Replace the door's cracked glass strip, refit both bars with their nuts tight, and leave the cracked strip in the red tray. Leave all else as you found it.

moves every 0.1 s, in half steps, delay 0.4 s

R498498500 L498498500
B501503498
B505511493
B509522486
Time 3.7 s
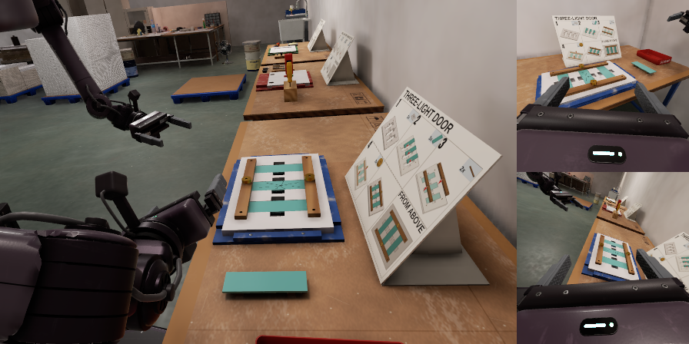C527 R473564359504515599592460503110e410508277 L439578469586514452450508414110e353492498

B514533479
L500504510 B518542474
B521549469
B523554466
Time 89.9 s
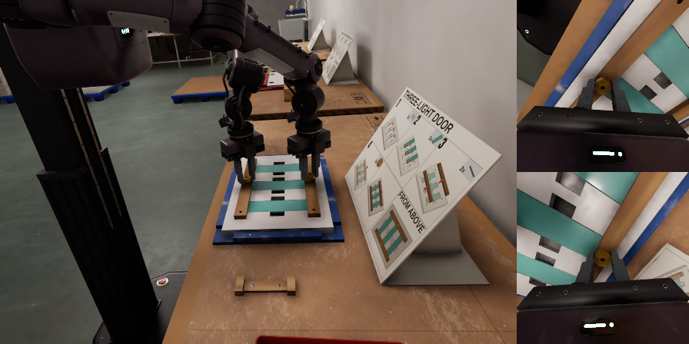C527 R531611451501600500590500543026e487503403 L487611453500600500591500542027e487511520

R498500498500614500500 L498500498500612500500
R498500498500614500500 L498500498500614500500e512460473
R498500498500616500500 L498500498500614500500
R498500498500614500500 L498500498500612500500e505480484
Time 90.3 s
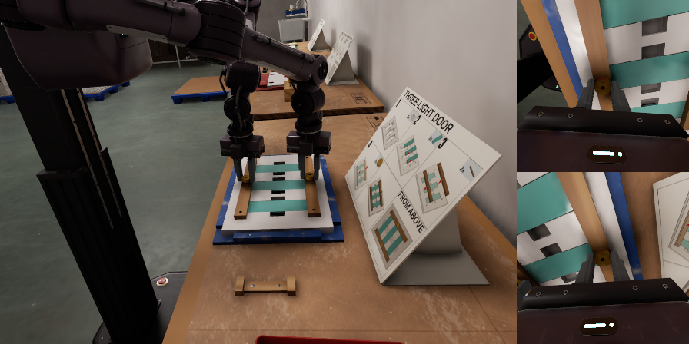C527 R531611451500600499591499459026e486509402 L487611453500600501591500458027e491504516

R498500498500614500500 L498500498500612500500e501494494
R498500498500614500500 L498500498500612500500e500500498
R498500498500614500500 L498500498500614500500e500502500
R498500498498614500500 L498500498500614500500e500500502
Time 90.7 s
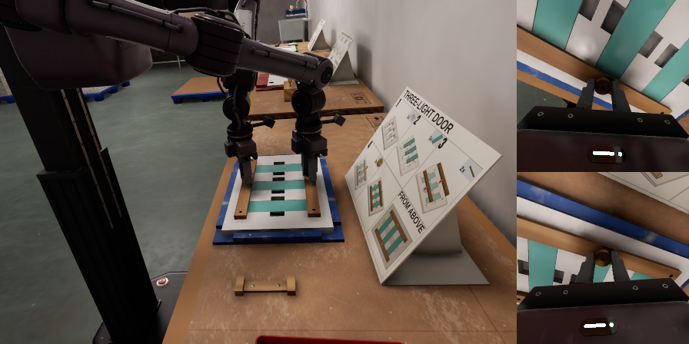C527 R531611451500600499527499404026e484514402 L486611453500600500526500404027e493495510

R498500498498614500500 L498500498500612500500e498508502
R498500498500614500500 L498500498500612500500e498508504
R498500498500614500500 L498500498500614500500e498508504
R498500498498614500500 L498500498500614500500e500502500
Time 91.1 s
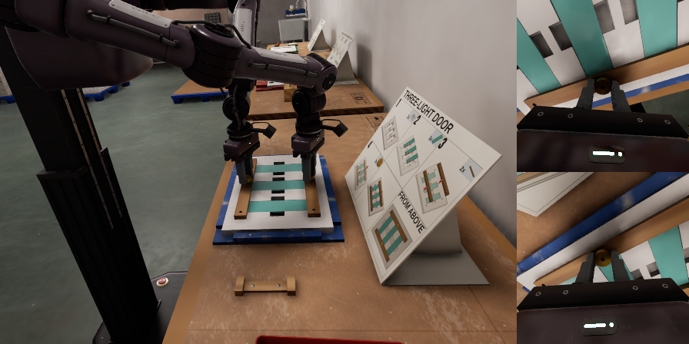C527 R531611451499600500444499417026e482518401 L486611453500600500443500418027e493494510

R498500498498614500500 L498500498500612500500e501496494
R500500498500614500500 L498500498500612500500e500502498
R500500498500614500500 L498500498500612500500e498508502
R500500496500614500500 L498500498500614500500e501496494
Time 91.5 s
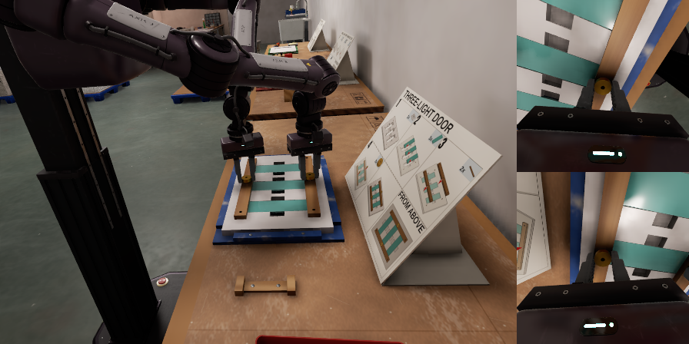C527 R531611451499600500400499490026e480521401 L487611453500600500400500491027e493495511

R500500496500606500511 L498500498500606500510
R500500496500566500500 L498500498500566500500
R498500498500524500500 L498500498500524500500
R498500498500506500500
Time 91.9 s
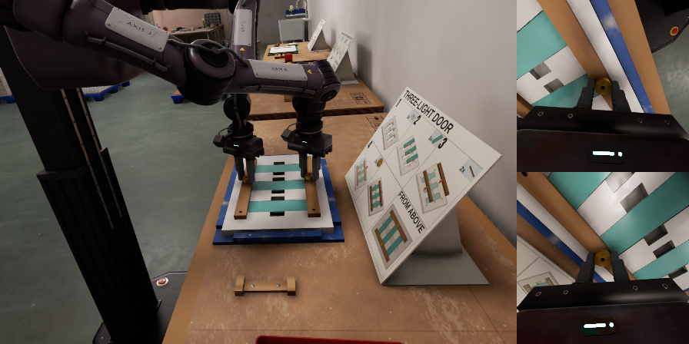C527 R531611451499600500429500570026e478525401 L487611453500600500428500570027e493495511

hold
R498498498
hold
hold
